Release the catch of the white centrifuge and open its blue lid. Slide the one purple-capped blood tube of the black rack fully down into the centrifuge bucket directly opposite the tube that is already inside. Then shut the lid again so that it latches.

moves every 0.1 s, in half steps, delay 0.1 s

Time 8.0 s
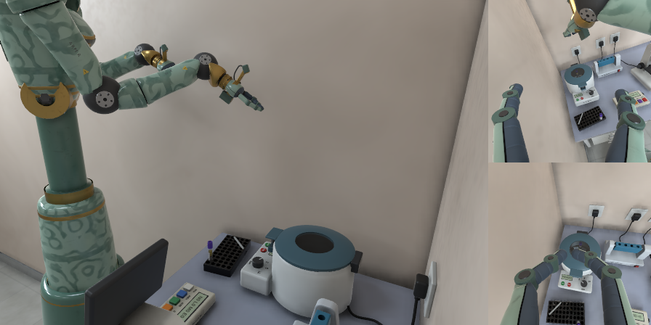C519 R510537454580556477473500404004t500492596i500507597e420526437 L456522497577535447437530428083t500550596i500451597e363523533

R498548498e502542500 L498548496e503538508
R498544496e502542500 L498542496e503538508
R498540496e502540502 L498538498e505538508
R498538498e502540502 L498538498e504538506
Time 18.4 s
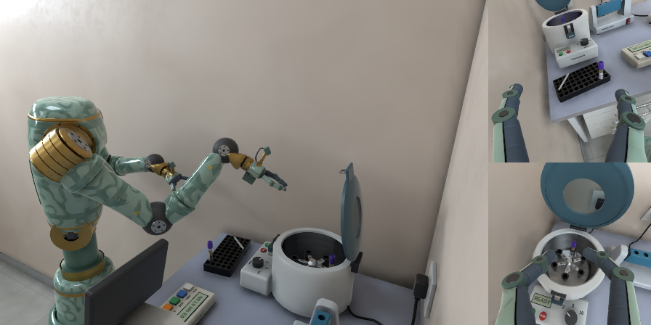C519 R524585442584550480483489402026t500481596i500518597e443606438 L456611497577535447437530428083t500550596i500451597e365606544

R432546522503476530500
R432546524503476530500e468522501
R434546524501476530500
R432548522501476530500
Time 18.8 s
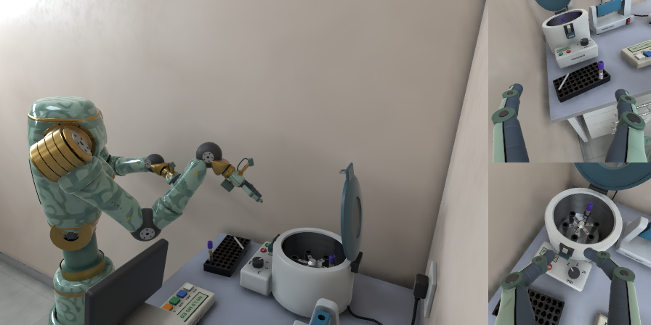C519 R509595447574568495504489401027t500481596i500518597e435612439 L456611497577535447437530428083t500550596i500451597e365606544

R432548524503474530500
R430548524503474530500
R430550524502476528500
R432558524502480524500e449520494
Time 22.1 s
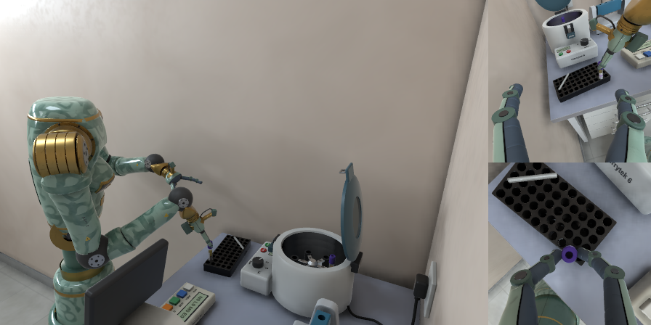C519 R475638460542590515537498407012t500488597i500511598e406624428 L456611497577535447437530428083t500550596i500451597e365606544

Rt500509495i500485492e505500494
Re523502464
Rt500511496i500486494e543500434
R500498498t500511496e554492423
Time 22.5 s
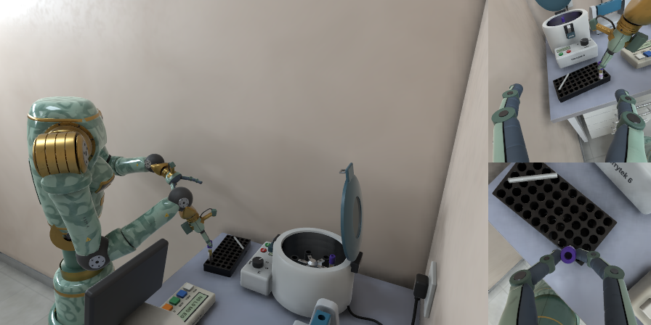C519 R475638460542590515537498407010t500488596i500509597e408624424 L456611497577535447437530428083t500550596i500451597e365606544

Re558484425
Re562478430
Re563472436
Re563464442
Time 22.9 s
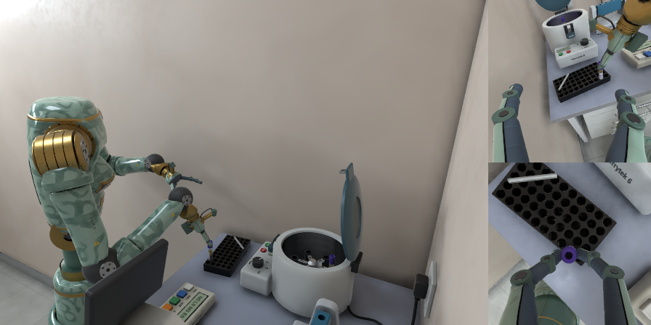C519 R476638460542590515537498407010t500489596i500510597e420621408 L456611497577535447437530428083t500550596i500451597e365606544

Re564458448
Re563454457
Re559450465
Re556448471
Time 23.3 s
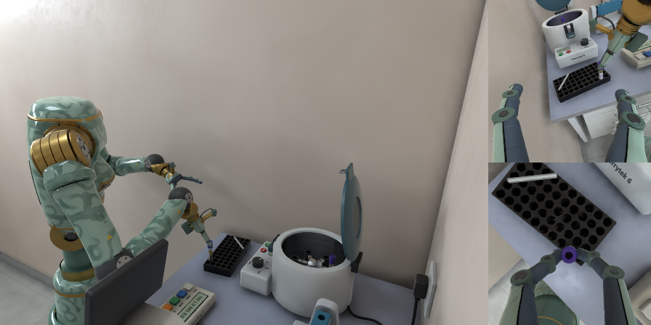C519 R476638460542590515537498407010t500489596i500510597e433613397 L456611497577535447437530428083t500550596i500451597e365606544

R498482498e543460482
R498460498e528478496
R502446498e520484502
R508440495
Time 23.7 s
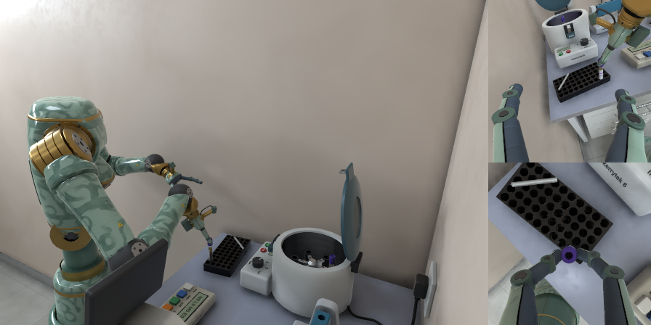C519 R475634460542590515537498407010t500489596i500510597e442605393 L456612497577535447437530428083t500550596i500451597e365606544

R519428492
R531416487
R547414484500508500500
R558418479500516500500
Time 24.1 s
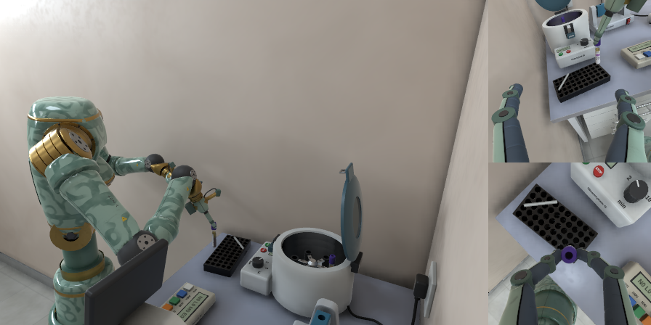C519 R480619459542590515537498407010t500489596i500510597e448600394 L456611497577535447437530428083t500550596i500451597e365606544

R566430476500526500500e538462517
R572446474500534500500e534464517
R576456471500536500500
R578462471500536500500
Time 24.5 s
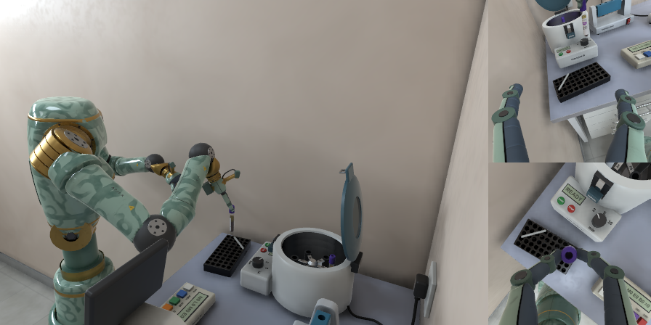C519 R494604454543590507520498402010t500489596i500510597e455592397 L456611497577535447437530428083t500550596i500451597e365606544

R584470471500536498500
R592476468500536498500
R595484466500534500500
R595492466500532500500
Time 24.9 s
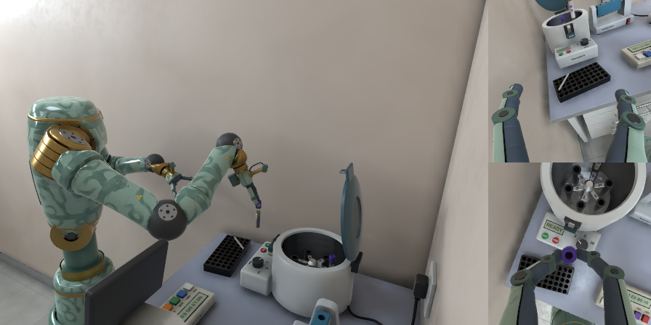C519 R513598447544590495493498400010t500489596i500510597e461586403 L456611497577535447437530428083t500550596i500451597e365606544

R590504468500530498500
R578516471500526498500
R548538480500516500500
R519558490
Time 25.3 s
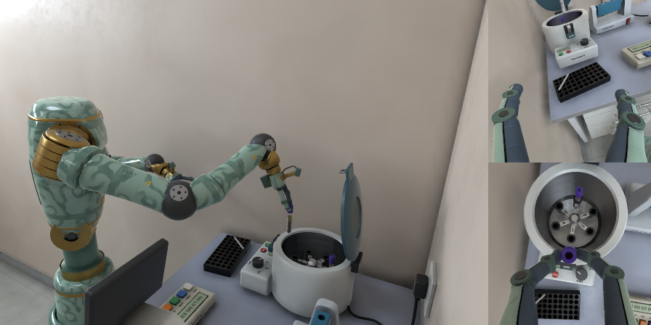C519 R533599441542590486471499404010t500489596i500510597e465578412 L456611497577535447437530428083t500550596i500451597e365606544

R502560496
R498552498
R498532498
hold
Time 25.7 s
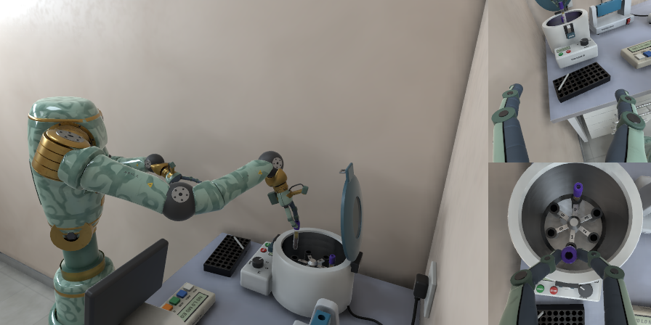C519 R536610440541590485469498405010t500489596i500510597e464582414 L456611497577535447437530428083t500550596i500451597e365606544

R496500498
hold
hold
R496504500
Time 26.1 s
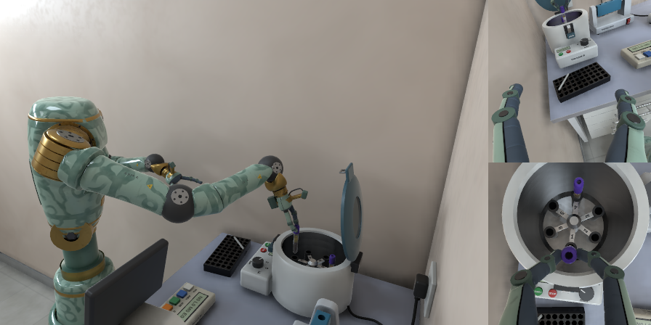C519 R535612440541590485469499405010t500489596i500510597e464583414 L456611497577535447437530428083t500550596i500451597e365606544

R496512500
R496518498
R498520498
R498522498
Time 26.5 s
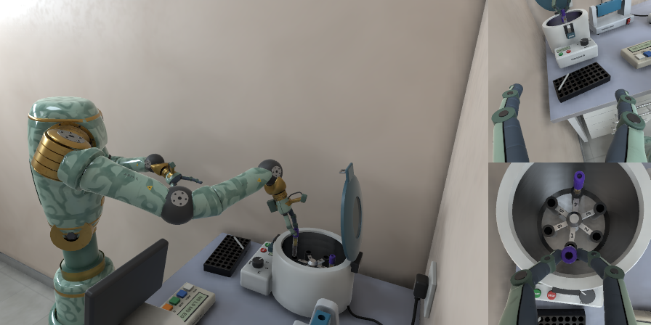C519 R535615440541590485469498405010t500489596i500510597e463584414 L456611497577535447437530428083t500550596i500451597e365606544

R498524498
R498530498
R496536498
R498534498
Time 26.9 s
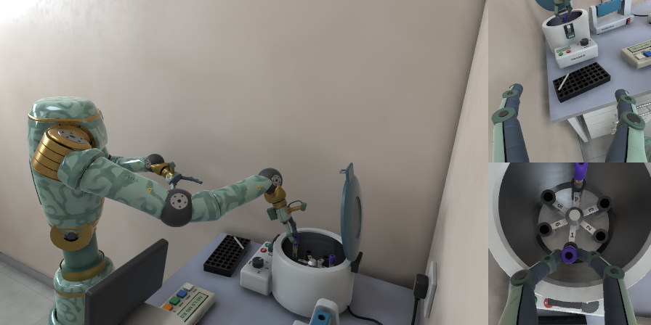C519 R535622440541590485469498405010t500489596i500510597e462586415 L456611497577535447437530428083t500550596i500451597e365606544

R498530498
R496518498
hold
hold
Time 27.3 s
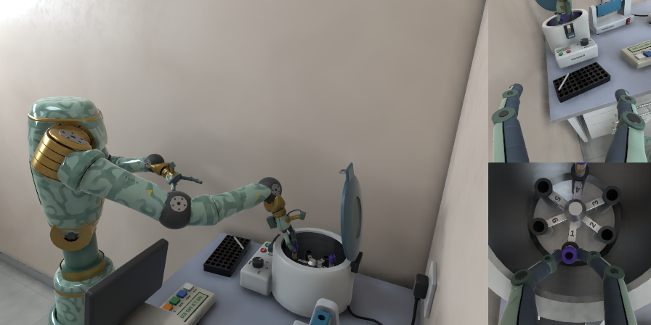C519 R535627440541590485469499405010t500489596i500510597e462588416 L456611497577535447437530428083t500550596i500451597e365606544

R498500498
Rt500509497i500487495
Rt500504499i500495498
Rt500499500i500501500
Rt500497500i500503500
Rt500495500i500504500
R498498498t500493500i500507500
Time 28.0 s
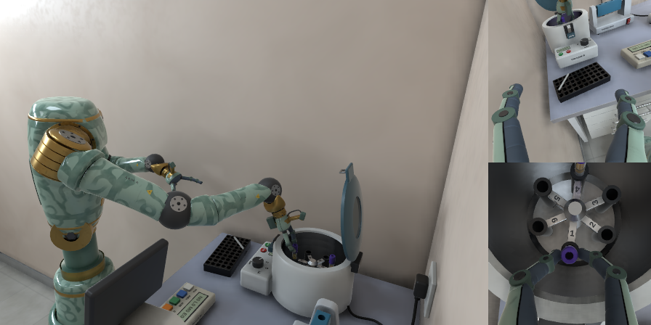C519 R535627440541590485469498405014t500487597i500512597e461588416 L456611497577535447437530428083t500550596i500451597e365606544

Rt500496500i500505500
hold
R498496498
R498478498
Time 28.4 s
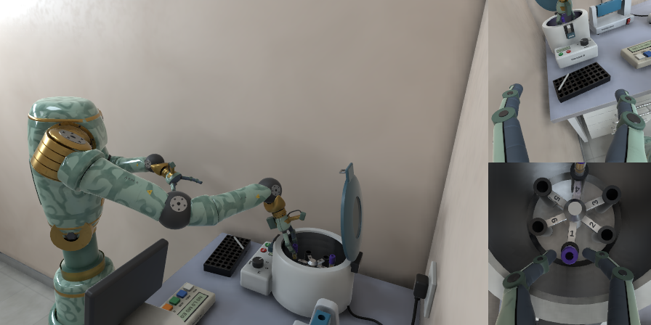C519 R535627440541590485469498405024t500482597i500517597e461588416 L456611497577535447437530428083t500550596i500451597e365606544

R498456498500500498500t500497500i500503500
R500440498495502490500t500485500i500515500
R504434496492504483500t500480500i500520500e507482485
R509430493490504475500
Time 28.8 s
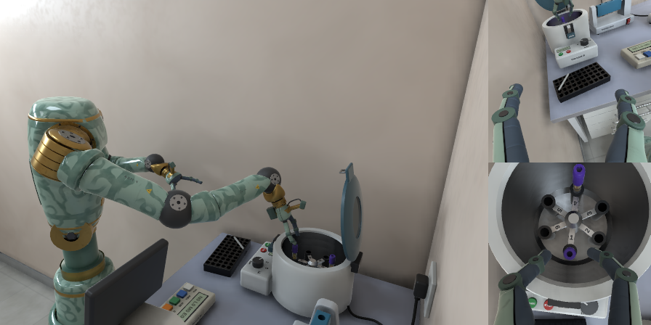C519 R536618439545587483468498405041t500473597i500525598e462586414 L456611497577535447437530428083t500550596i500451597e365606544

R511428491487506471500
R511428491487506469500i500504499
R511426491487506467500
R511426491485506467500
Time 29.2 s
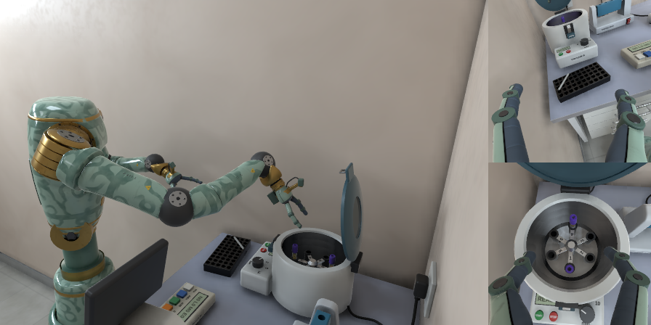C519 R539602438562574473463497407065t500462597i500538597e463583411 L456611497577535447437530428083t500550596i500451597e365606544

R511428491485506467500
R513428493487504467500
R513428491487506467500e508476497
R515428489485506467500
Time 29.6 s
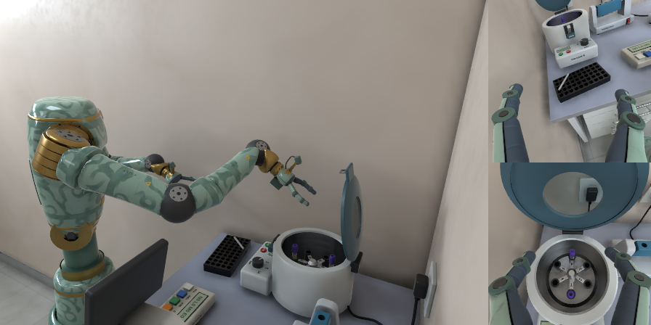C519 R542587436577553464459498409066t500462597i500538597e464580410 L456611497577535447437530428083t500550596i500451597e365606544

R517428489485506467500
R525432484487506469500
R532436479487506469500
R531448481490504475500
